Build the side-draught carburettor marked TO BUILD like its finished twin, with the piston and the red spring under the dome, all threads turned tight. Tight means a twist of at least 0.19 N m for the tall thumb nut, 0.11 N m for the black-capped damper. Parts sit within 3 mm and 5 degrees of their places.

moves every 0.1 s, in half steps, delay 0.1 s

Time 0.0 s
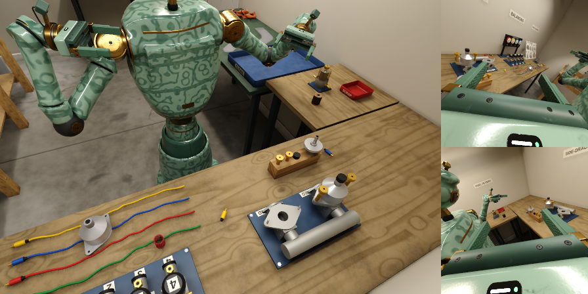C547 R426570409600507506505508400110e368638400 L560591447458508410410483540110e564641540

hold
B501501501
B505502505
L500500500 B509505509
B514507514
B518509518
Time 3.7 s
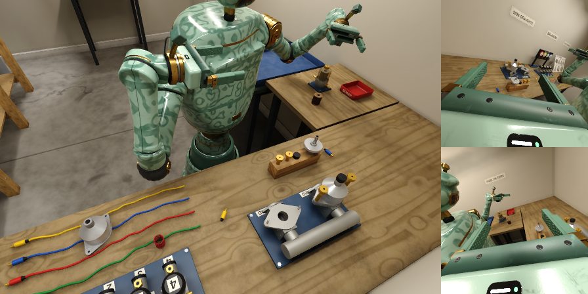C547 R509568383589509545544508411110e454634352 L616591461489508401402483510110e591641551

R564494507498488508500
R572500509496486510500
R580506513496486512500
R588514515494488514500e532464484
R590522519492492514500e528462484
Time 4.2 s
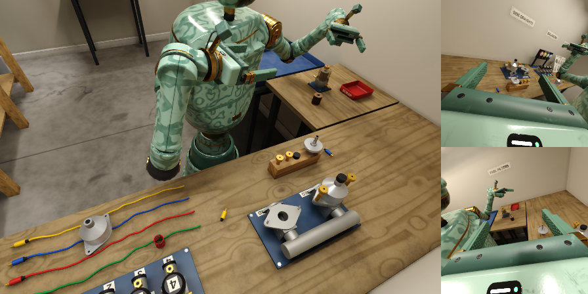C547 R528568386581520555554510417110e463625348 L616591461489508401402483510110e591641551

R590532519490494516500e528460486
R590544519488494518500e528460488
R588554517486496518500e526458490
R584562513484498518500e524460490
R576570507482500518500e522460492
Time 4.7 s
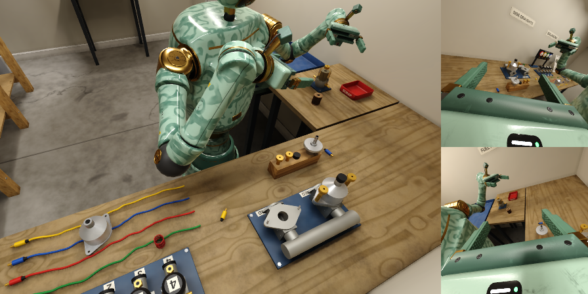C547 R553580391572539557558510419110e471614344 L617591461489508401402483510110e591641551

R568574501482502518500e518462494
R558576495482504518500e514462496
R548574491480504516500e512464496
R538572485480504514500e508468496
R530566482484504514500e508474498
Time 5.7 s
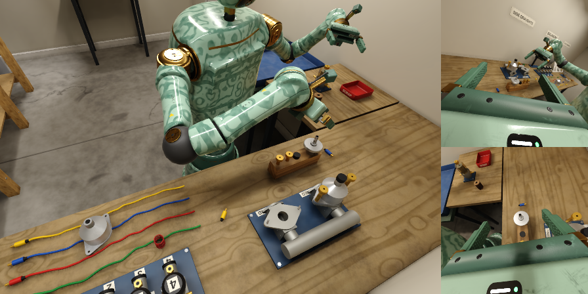C547 R574613386560570538553501415110e476601343 L617591461489508401402483510110e591641551

hold
hold
hold
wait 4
R494500502500502500500
R492506504498506500460
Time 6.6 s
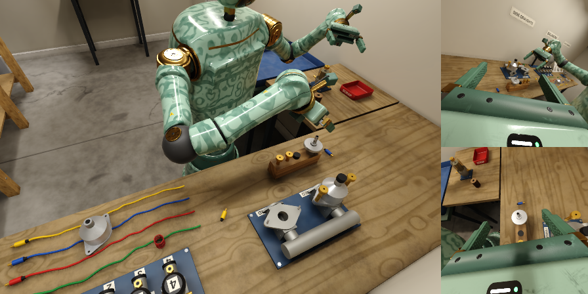C547 R574614386560571537553500415110e476601343 L617591461489508401402483510110e591641551

R496530508498518502460
R500556514500528502460
R504574516500538502470
R506578514500542502500
R506564514500534502500
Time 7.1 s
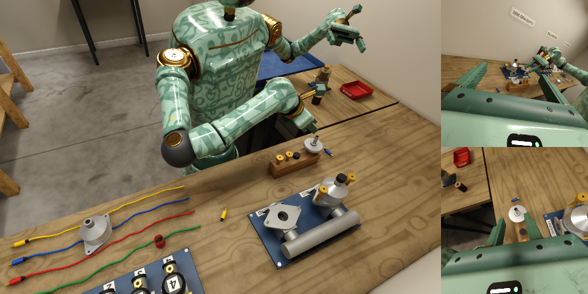C547 R574629389567572519528500404040e475607343 L616591461489508401402483510110e591641551

R506548510500522502500
R506532504500512500500
R504522502500506500500
R502510502
hold
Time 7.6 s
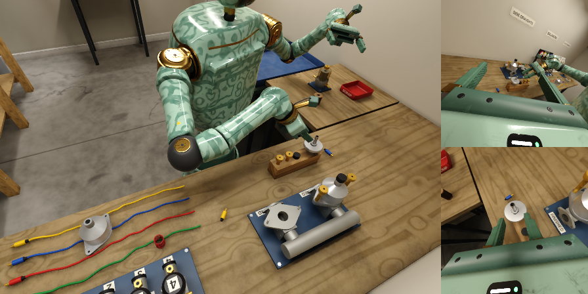C547 R576637390569572511516500401040e478611345 L616591461489508401402483510110e591641551

hold
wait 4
R512504502
R526510504
R536516507
R540520507
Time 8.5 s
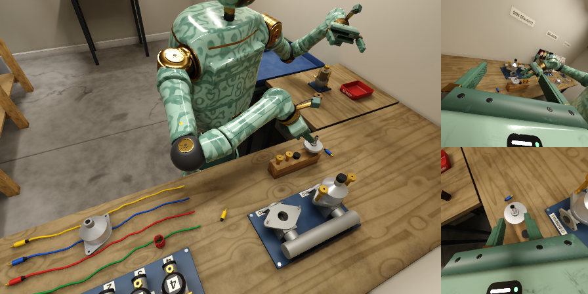C547 R579639391568572511516500401040e482612346 L616591461489508401402483510110e591641551

R536524505
R528524506
R518520504
R512512502
R506506502
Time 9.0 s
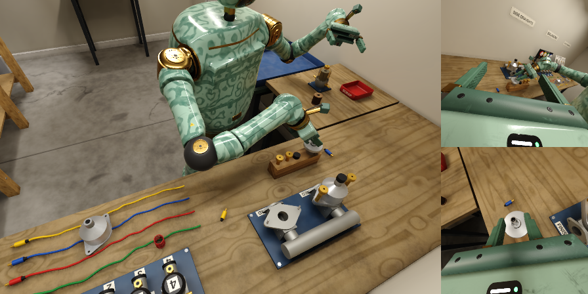C547 R587645392568572511516500401040e488616349 L617591461489508401402483510110e591641551

hold
hold
R498498500500500500460
hold
hold
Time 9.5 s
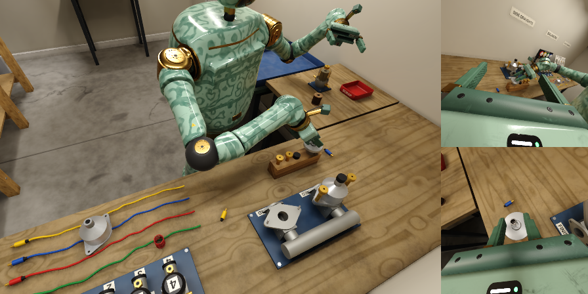C547 R588645392568572511516500401011e488616349 L617591461489508401402483510110e591641551

hold
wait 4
R500480500
R500460500
R498446502
R496440498
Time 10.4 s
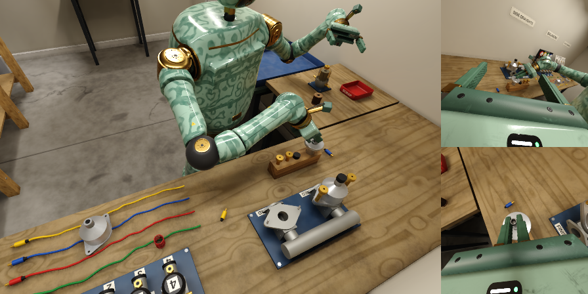C547 R588640392568572511516500401011e489612348 L617591461489508401402483510110e591641551

R490446484
R479460464
R463474437500504500500
R449484411500510498500
R440492397500512498500
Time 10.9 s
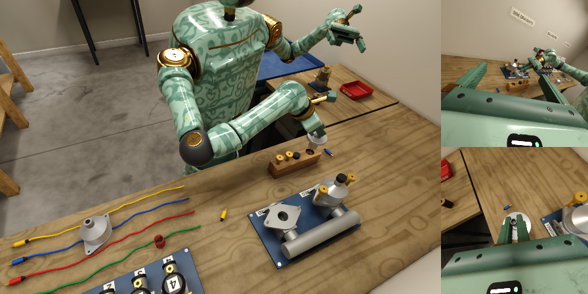C547 R582629382569572510514500401011e478607344 L617591461489508401402483510110e591641551

R436494393500514500500
R436494389500516500500
R436496389500516500500
R438496389498514500500
R438496389498514500500
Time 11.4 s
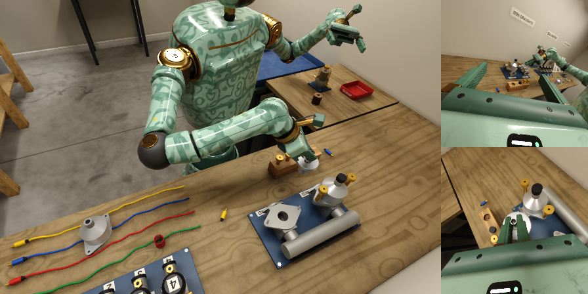C547 R565628353570572501501500400011e455605342 L617591461489508401402483510110e591641551

R438496391500514500500
R442498399500512500500
R453504419500508500500
R465512441498506500500
R479522466
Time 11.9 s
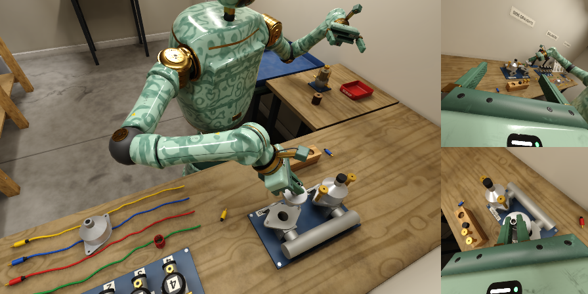C547 R551629327569572494492500400011e442604344 L616591461489508401402483510110e591641551

R492532488
R498530498
R500524500
hold
R500502502
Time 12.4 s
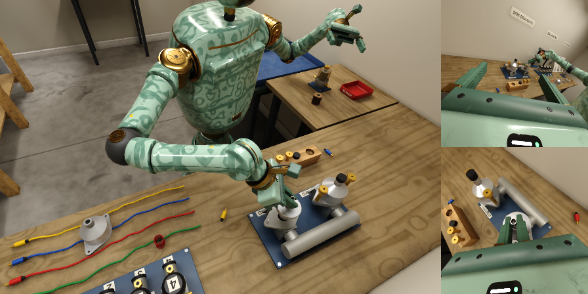C547 R549636324569572493491500400011e441606345 L616591461489508401402483510110e591641551

hold
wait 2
R498500502
R498502502
R496504502502500500500
R496504504
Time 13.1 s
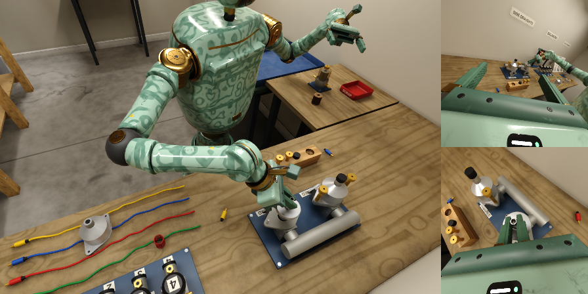C547 R549637324569572494491500400011e441607345 L617591461489508401402483510110e591641551

R498504502
R500506502
R500508502
R498508502
R498510500
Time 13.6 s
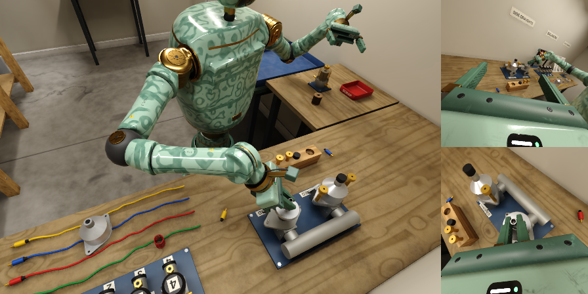C547 R549639324569572494491500400011e440607345 L617591461489508401402483510110e591641551

R498512500e498496500
R500512500
R500512502
R500514502
R498516500
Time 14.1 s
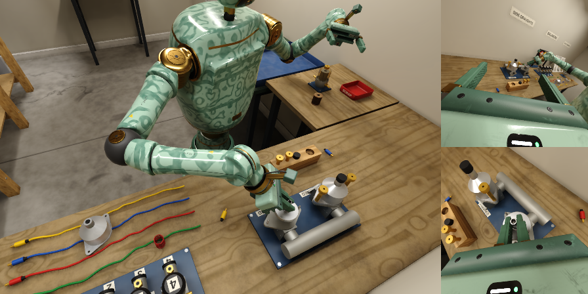C547 R549641324570572494491500400011e440607345 L616591461489508401402483510110e590641551

R498516500
R498514500
R500514500
R500514500
R498514500
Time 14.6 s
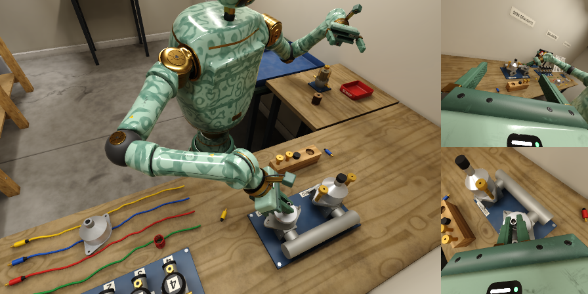C547 R549644324570572494491500400011e440608346 L616591461489508401402483510110e590641551

R498514500
R498516500
R498516500
R500516500
R500514500
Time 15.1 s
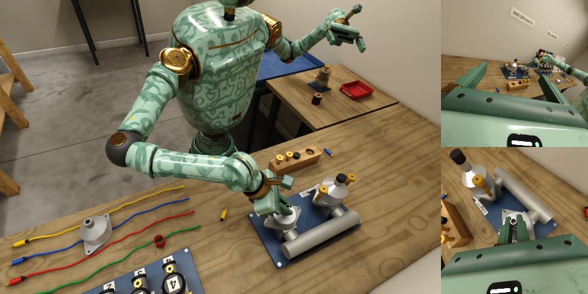C547 R549647324570572494491500400011e440609346 L616591461489508401402483510110e590641551

R498514500
R498514500
R498516500
R498518500
R500500498500500500500
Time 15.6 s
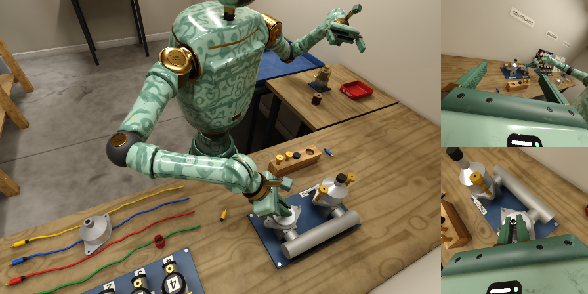C547 R549648325570571493491500400011e440610346 L616591462489507401402483510110e590641551

R500500500
hold
hold
hold
hold
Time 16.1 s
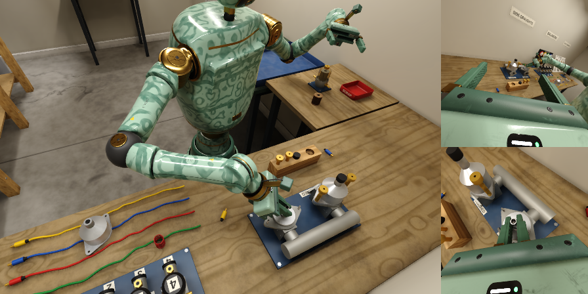C547 R549648325570571494491500400011e440610346 L616591461489508401402483510110e591641551

R498500500500500502525
hold
hold
hold
R500496500
R494482502
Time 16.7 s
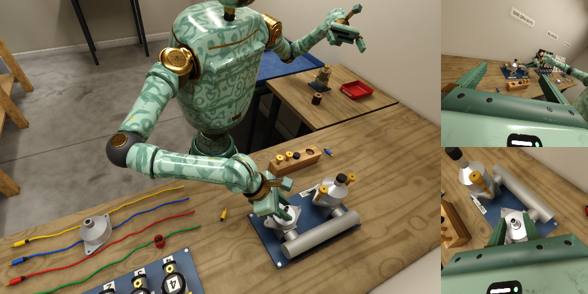C547 R549648324569572494491500400036e440610346 L616591461489508401402483510110e591641551

R484466502
R466460503500502500500
R448464501500506500507
R420480497502514502500
R394498496502524504509
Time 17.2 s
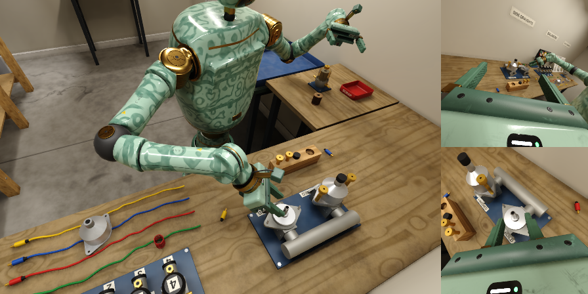C547 R537640324568572490485500401043e429604349 L617591461488508401402483510110e590641551

R378508494502538506500
R372514492502546506503
R368516492502550506500
R368516492504550506500
R366516492504550508500
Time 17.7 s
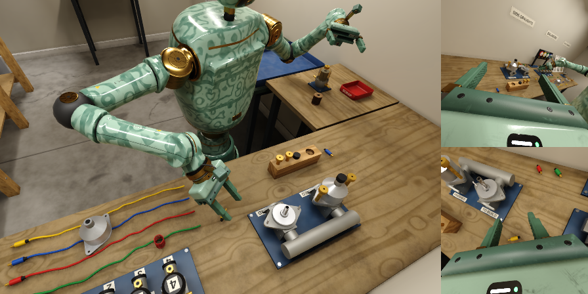C547 R503643322556575465447500415055e405589366 L616591461488508401402483510110e590641551

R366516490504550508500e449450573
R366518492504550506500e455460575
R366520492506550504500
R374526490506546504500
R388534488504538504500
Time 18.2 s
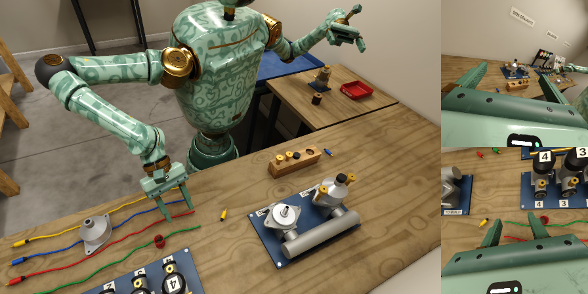C547 R467648319532579448415500447055e393578386 L616591461488508401402483510110e590641551

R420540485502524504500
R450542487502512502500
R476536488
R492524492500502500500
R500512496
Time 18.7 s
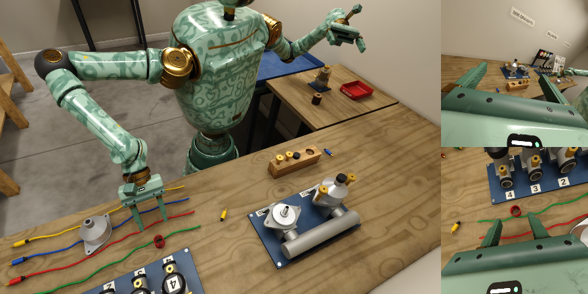C547 R455658316525580446409500458055e392578388 L616591461489508401402483510110e590641551

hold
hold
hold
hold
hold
